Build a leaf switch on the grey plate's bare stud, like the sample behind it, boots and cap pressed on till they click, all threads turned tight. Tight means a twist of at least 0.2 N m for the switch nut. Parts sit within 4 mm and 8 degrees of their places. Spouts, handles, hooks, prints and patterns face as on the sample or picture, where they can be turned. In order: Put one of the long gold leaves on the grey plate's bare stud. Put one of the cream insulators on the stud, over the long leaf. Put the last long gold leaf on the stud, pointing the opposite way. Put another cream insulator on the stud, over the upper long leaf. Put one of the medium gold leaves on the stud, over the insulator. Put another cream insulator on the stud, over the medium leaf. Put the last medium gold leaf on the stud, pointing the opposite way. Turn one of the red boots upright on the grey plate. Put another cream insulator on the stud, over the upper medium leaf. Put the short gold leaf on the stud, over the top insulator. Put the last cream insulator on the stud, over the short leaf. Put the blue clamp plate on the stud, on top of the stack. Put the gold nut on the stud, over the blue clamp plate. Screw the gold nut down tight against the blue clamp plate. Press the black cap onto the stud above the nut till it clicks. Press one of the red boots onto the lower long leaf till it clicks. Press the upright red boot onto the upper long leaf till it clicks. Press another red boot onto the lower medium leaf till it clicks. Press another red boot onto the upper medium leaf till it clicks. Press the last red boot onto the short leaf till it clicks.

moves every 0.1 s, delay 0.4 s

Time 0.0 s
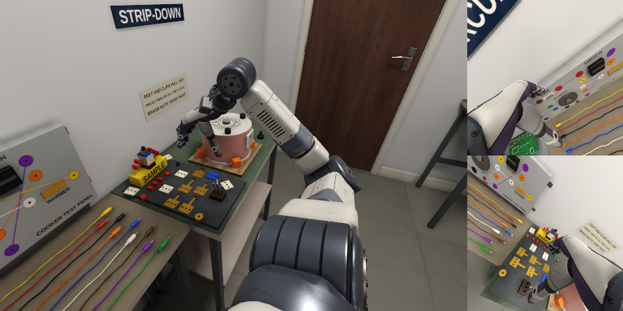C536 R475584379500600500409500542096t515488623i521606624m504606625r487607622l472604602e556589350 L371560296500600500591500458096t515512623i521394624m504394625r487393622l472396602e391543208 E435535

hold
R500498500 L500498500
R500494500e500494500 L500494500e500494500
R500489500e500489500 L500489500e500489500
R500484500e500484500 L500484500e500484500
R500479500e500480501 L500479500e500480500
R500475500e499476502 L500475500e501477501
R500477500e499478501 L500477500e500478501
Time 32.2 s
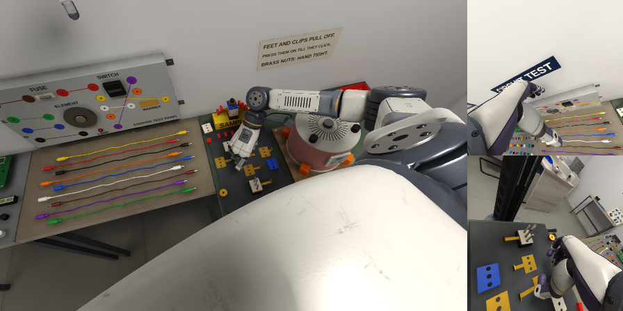C561 R507673343500600499464499407026t516519606i516575608m506544574r490540566l478540560e575595333 L425551357500600500556500417096t515512623i521394624m504394625r487393622l472396602e396534271 E466560

R495511511501484499500
R498507506
R500502502500498500500
hold
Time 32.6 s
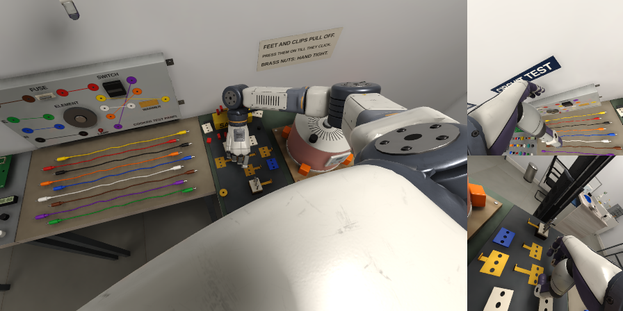C561 R505678349500600499518499402026t516519606i516575608m506544574r490540566l478540560e558596337 L425551357500600500556500417096t515512623i521394624m504394625r487393622l472396602e396534271 E466560

hold
R499501500
R498505499501501500500
R497508498
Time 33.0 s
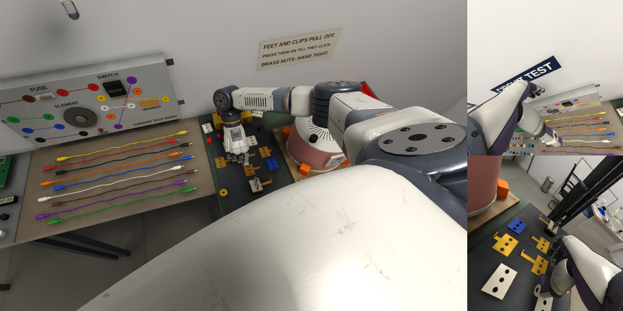C561 R504680351500600499527499404026t516519606i516575608m506544574r490540566l478540560e555597338 L425550357500600500556500417096t515512623i521394624m504394625r487393622l472396602e396534271 E466560

R498510499
R499510500
R500507500
hold
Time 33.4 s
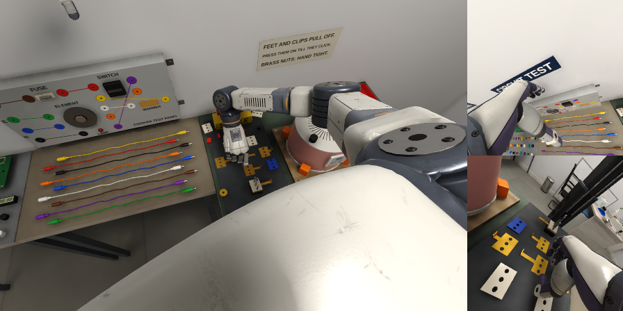C561 R503681351500600500526500404026t516519606i516575608m506544574r490540566l478540560e554598337 L425551357500600500556500417096t515512623i521394624m504394625r487393622l472396602e396534271 E466560

R501503501501500501500
R500502501t501504500i501495500
hold
hold
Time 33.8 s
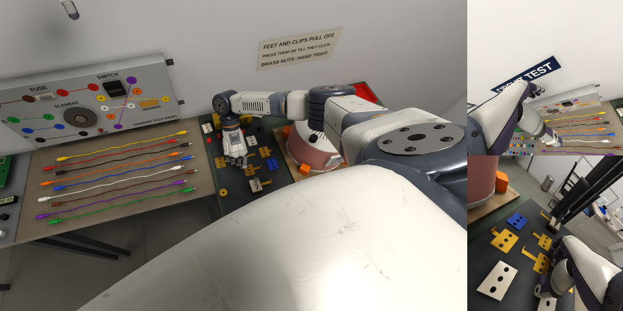C561 R503684351500600500526500404026t516519606i516575607m506544574r490540566l478540560e553599337 L425550357500600500556500417096t515512623i521394624m504394625r487393622l472396602e396534271 E466560

R501502501t500498500i500500501
Rt500504499i501495499m500500498r500501499l501500499
Rt500510497i501490497m500500497r500500497l501500497
Rt501513496i502486495m500500497
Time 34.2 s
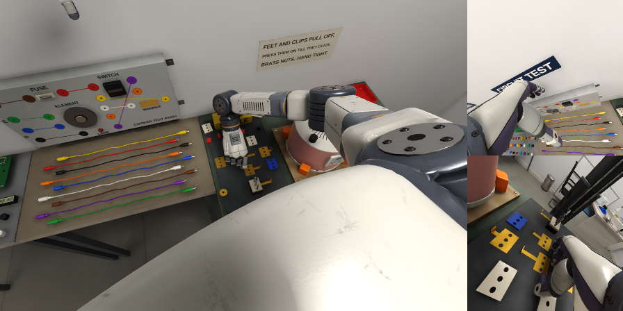C561 R503684351500600500526500404023t517521606i517573607m506544574r490540566l478540560e553599337 L425550357500600500556500417096t515512623i521394624m504394625r487393622l472396602e396534271 E466560

Rm500500497r500500497l501500497
Rt501514496i502485495m500500497r500500497l501500498
Rm500500497l500500498
Rm500500497r500500497l500500498
R501500501m500500497l500500498
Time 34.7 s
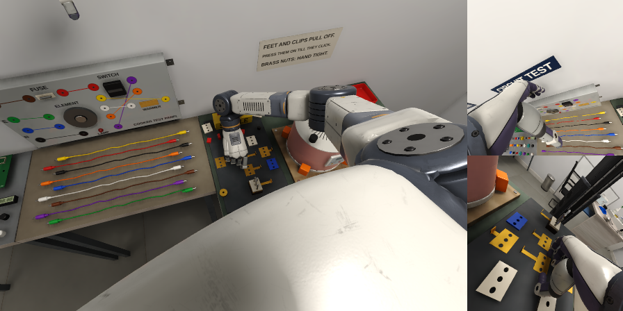C561 R503684351499600500526500404023t517521606i517573607m506544570r490540562l479540556e553599337 L425550357500600500556500417096t515512623i521394624m504394625r487393622l472396602e396534271 E466560

R501492500
R502483499500504500500m500500497r500501498l500501498
R502478495500517500500
R504478492500531500500
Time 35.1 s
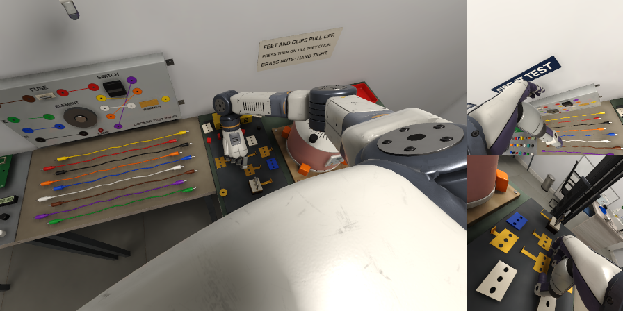C561 R503684351499600501526501404023t517521607i517573607m506544567r490540559l479540554e553599337 L425550357500600500556500417096t515512623i521394624m504394625r487393622l472396602e396534271 E466560

R505482491499539500500m500501498r500501499l500501499
R505486492499541500500
R505489492500541500500e542488488
R505489491500542500500r499501499e544484486
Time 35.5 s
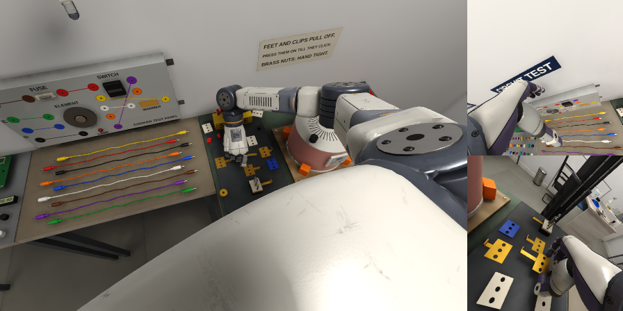C561 R504676349500600501503501400023t517521607i517572607m506544564r490541558l478541552e563596336 L425551357500600500556500417096t515512623i521394624m504394625r487393622l472396602e397534271 E466560

R505490489500542501500e542482485
R506491488500541501500
R506492488500541501500
R506493489500540501500
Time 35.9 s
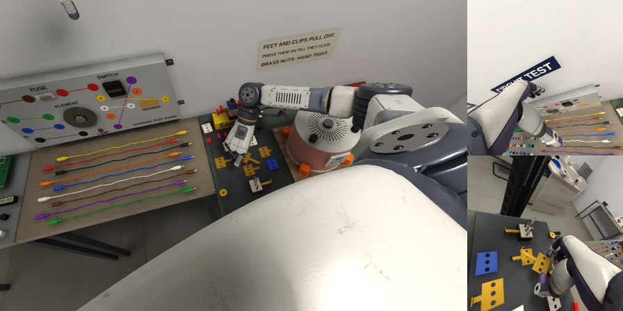C561 R506671345501600501444501417023t517521607i517572607m506545562r490542557l478541551e581592331 L425551357500600500556500417096t515512623i521394624m504394625r487393622l472396602e396534271 E466560

R506494490500537500500
R505495490500533500500
R504496490500530501500e516492486
R503496490499530501500e516503479
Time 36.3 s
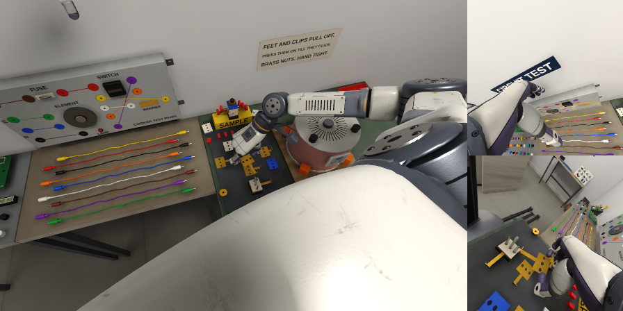C561 R508667340501600500407501464023t517521607i517572607m506545562r490542556l478542551e597582325 L425550357500600500556500417096t515512623i521394624m504394625r487393622l472396602e396534271 E466560

R504496490499530500500e516511473
R505496490500532500500e515518467
R506497489500535500500
R505496489501538500500
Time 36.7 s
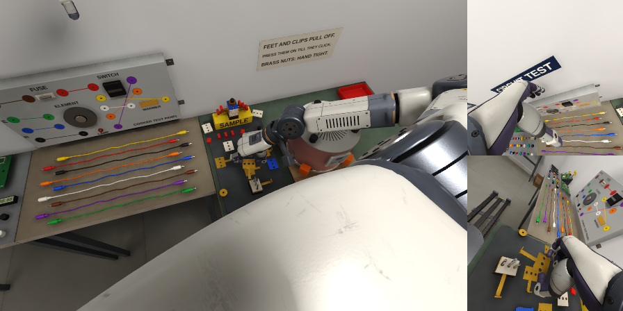C561 R511665335500600499401501515023t517521607i517572607m506545562r490542556l478542551e604578318 L425551357500600500556500417096t515512623i521394624m504394625r487393622l472396602e396534271 E466560

R506496488501541499500
R508496487500542499500
R509496486500542500500
R508499485500536499500
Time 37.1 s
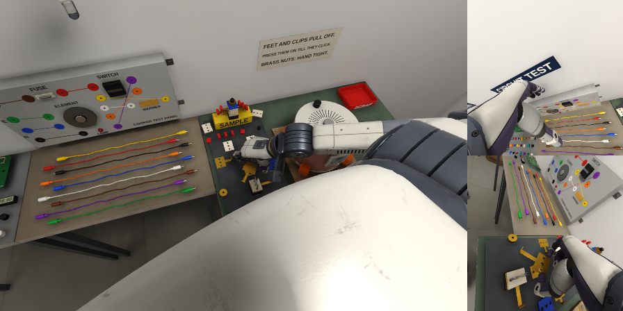C561 R512663331500600499417500556023t517521607i517572607m506545562r490542556l478542551e610588302 L425550357500600500556500417096t515512623i521394624m504394625r487393622l472396602e396534271 E466560

R507504484500524499500
R505506487500513499500
hold
hold
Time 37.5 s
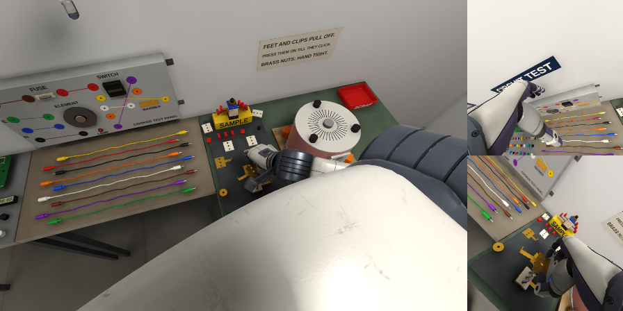C561 R516661326499600500463500593023t517521607i517572607m506545562r490542556l478542551e604606275 L425550357500600500556500417096t515512623i521394624m504394625r487393622l472396602e396534271 E466560

R500501500
hold
R501501499499500501500
R502501499497500504500
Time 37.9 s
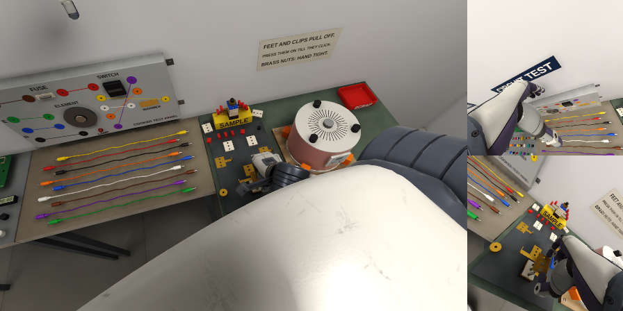C561 R518663322500600500474500596023t517521607i517572607m506545562r490542556l478542551e602609268 L425550357500600500556500417096t515512623i521394624m504394625r487393622l472396602e396534271 E466560

R502502500496499505500
R501504500
R501506500499500501500t499515495r500501499
R500506500
